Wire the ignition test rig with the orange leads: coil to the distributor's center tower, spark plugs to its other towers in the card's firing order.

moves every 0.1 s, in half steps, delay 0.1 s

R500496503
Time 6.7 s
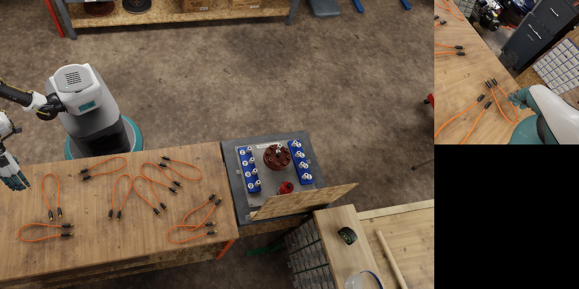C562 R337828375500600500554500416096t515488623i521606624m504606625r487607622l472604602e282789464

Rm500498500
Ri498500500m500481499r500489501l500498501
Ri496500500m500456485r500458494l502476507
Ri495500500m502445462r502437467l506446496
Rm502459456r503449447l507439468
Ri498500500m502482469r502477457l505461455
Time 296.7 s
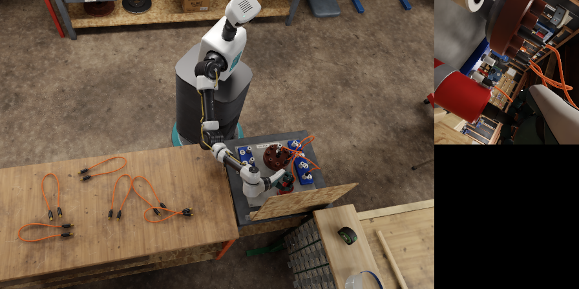C562 R632842378593517467533501594000t519538605i519561607m507545563r490543556l478542551e535844435

R499496504t499500500i500499500
R501496506t499498500i500502500
R500496507t499497500i500504499
R491496509t499492500i500507500m500499503r500499502l500499501
R479494512t498490500i499507500m500499507r500500504l500499504
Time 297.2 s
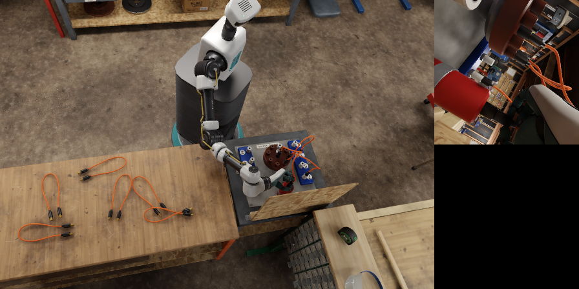C562 R632841379593516467533501594005t519534606i518563607m507545563r490543556l478542551e535844435

R468486514t498491501i499503501m500498507r500499504l500499503
R462476515t499497501m499500506r500497504l501499505
R465452514m499500505r500497504
R469432515r500498504l501499504
R476428512t500501500m500500502r500500502
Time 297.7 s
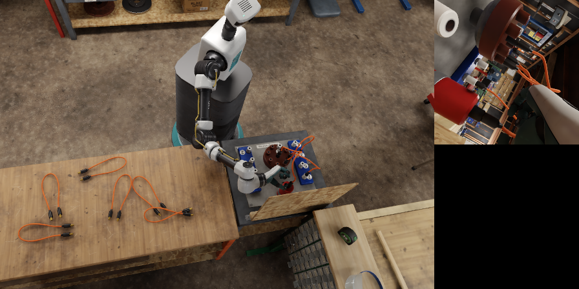C562 R624834382593517467533501594016t517524607i517568608m506543573r490540563l479540557e523842434

R482440511r500500502
R490464507l500500501
Rr500500502
hold
hold
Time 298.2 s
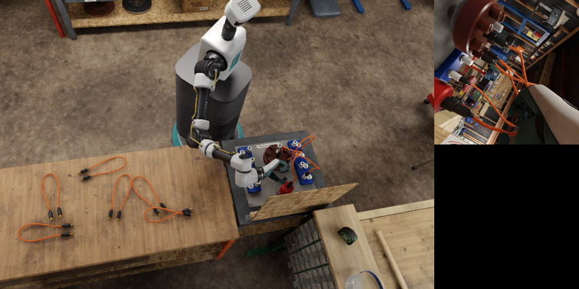C562 R621825383593517467533501594016t517525607i517568608m506543574r490540566l479539559e521839432

hold
R483492510t498489502i498512502
R467490515t499485510i498520515
R449486519t499482515i499515515
R444486519504502501500t499488513
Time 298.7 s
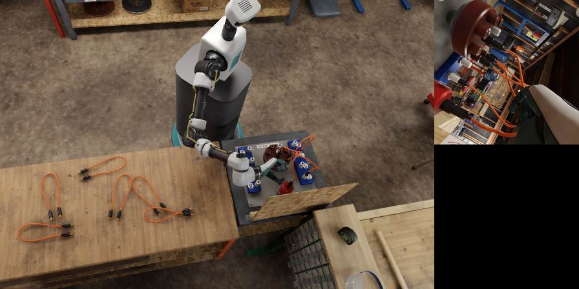C562 R617824384593517467533501594035t516514613i515584618m506543574r490540566l479539560e515837432

R456490510518508506500i500503503
R472496497533514509500t500498502
R485500487542518511500
R489502482546520511500
R487504483548522513500
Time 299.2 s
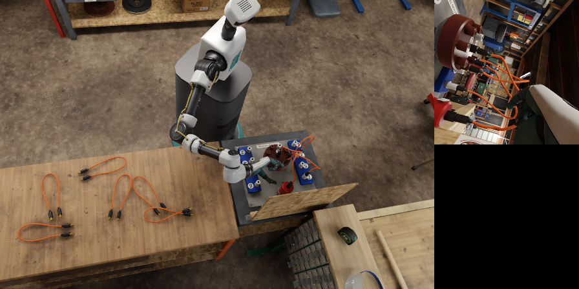C562 R608824383588531463544481588047t515505623i515590624m506543574r490540566l479539560e501829433

R485504484549524514500
R483506485548524515500
R482510487548524515500
R481514489547524514500
R477518488547524517500
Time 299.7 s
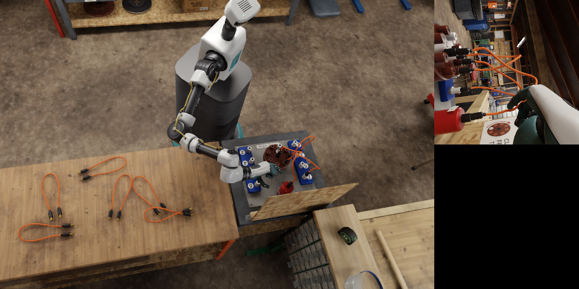C562 R603829378573560467566453558047t515504623i515590624m506543574r490540566l479539560e498826433

R474522488545526520500
R469528488543528522500
R465534487540530524500
R461540486537530527500
R456544485534532532500
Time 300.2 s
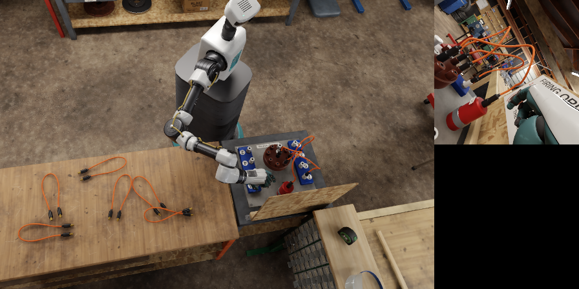C562 R595837375554581477584452525047t515504623i515590624m506543574r490540566l479539560e494824433

R453550483530534534500
R448552479525536533500
R444550474522538534500
R448544469519542531500
R453542466518544526500
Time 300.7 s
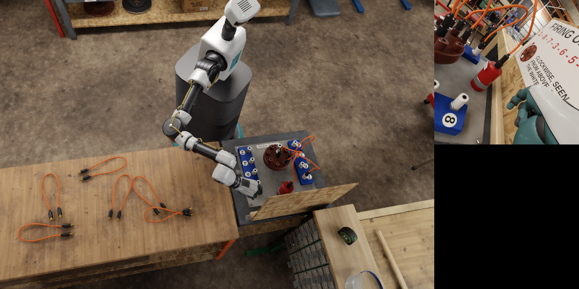C562 R580852369521597488596477486047t515504623i515590624m506543574r490540566l479539560e493823434

R463536466519548519500
R472532467518550513500
R487524471517552507500
R498520472517552500500
R512516474519552494500
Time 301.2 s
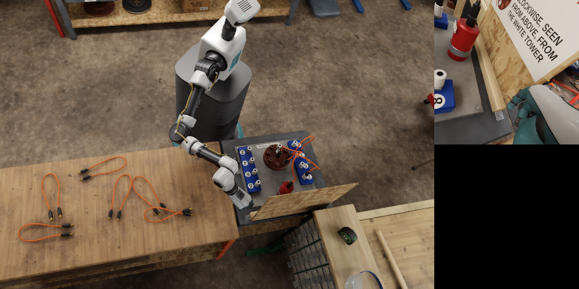C562 R572862359507600501580495440047t515504623i515590624m506543574r490540566l479539560e503836435

R521514478519548491500
R528508486517542490500
R526504492513532492500
R515500496506518495500
hold
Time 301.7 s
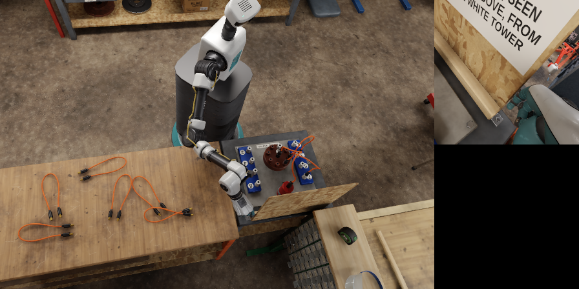C562 R578865355515598511556500417047t515504623i515590624m506543574r490540566l479539560e515843435

hold
hold
B497499496
R500496503500500500500 B489496482
R496494505 B478493464
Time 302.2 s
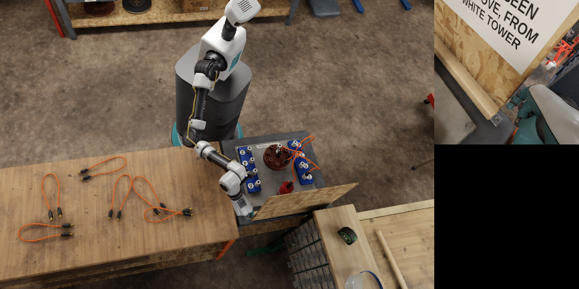C562 R576865355515598510555500416047t515504623i515589624m506543574r490540566l479539560e515843435

B468490449
B461488440
B460487439
B465489445
B474492458
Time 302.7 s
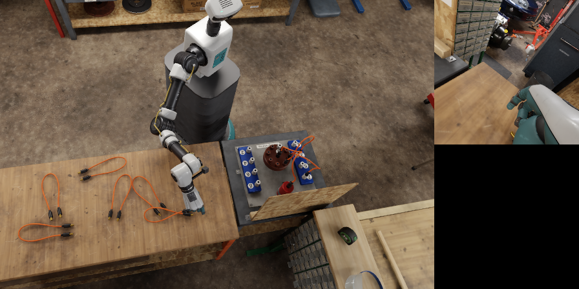C562 R517864360518598507537500407047t515504623i515590624m506543574r490540566l479539560e477843449

B485495475
hold
hold
hold
hold
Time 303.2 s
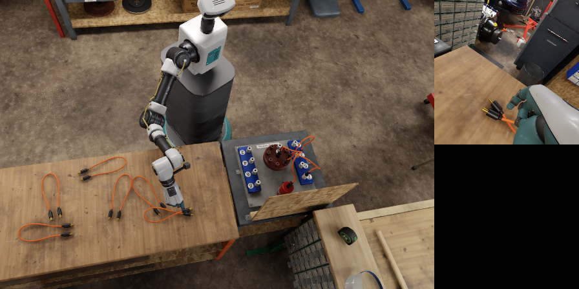C562 R502865363518598506531500405047t515504623i515590624m506543574r490540566l479539560e463843456

hold
hold
hold
hold
R512506507
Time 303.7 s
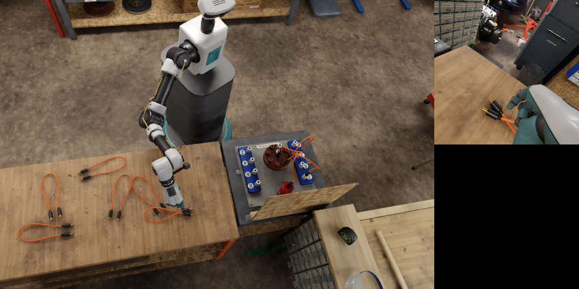C562 R501865363518598506531500405047t515504623i515590624m506543574r490540566l479539560e463843456

R525516510
R538528515
R543530516500498500500
R537532514
R525532510
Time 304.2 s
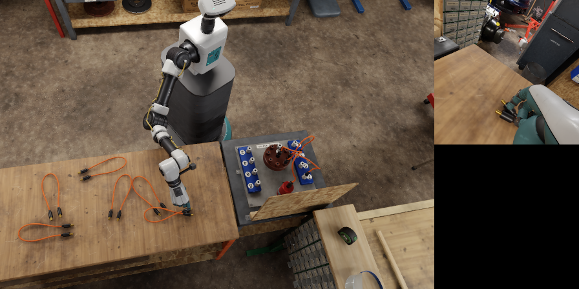C562 R509871365518598506532500405047t515504623i515590624m506543574r490540566l479539560e466848458

R510530507
R503526502
R503514492
R507506483
R511500471i500499500
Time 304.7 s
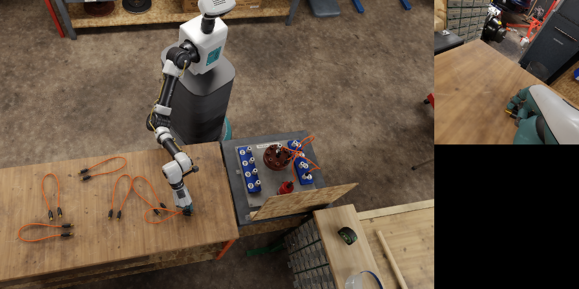C562 R511878365518598507532500405047t515504623i515590624m506543574r490540566l479539560e470852459

R512498467
R509494467
R501494471
R485494479
R472494487
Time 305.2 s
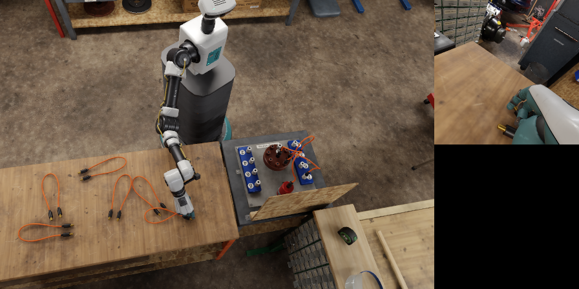C562 R513878356518598507532501405047t515504623i515589624m506543574r490540566l479539560e481848454

R471494499
R479494505
R491496509
hold
hold
